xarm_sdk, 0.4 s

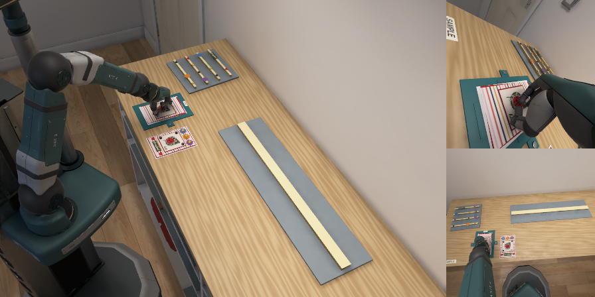R 18 537 9, 0 0 -100, -5 100 0, 2, tips 18 34 106, 19 57 108, 6 43 74. Base. Camera 857 -312 1063, -38 57 -73, 83 56 0
arm.set_servo_cartesian([18.1, 536.9, 8.8, 179.9, 0.2, -176.9])
arm.set_gripper_position(14)
arm.move_thumb(17.7, 33.6, 106.2)
arm.move_index(18.7, 57.0, 107.5)
arm.move_middle(6.4, 43.2, 73.7)
base.move(0.0, 0.0, 0.0)

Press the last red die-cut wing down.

arm.set_servo_cartesian([18.4, 536.1, 4.6, 180.0, 0.1, -176.9])
arm.set_gripper_position(0)
arm.move_thumb(17.7, 34.6, 105.2)
arm.move_index(18.7, 55.1, 106.5)
arm.move_middle(6.4, 43.2, 71.4)
